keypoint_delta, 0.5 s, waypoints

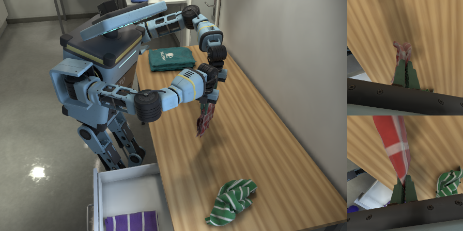R 144 838 1039, 0 100 0, 94 0 -34, 4. L 205 833 1206, 0 100 0, 94 0 -33, 4. Base. Camera 1893, 0 64 77, 100 0 0

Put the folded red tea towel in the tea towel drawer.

R499499499505500499496500502 L499499498505500499496500502 B496496384
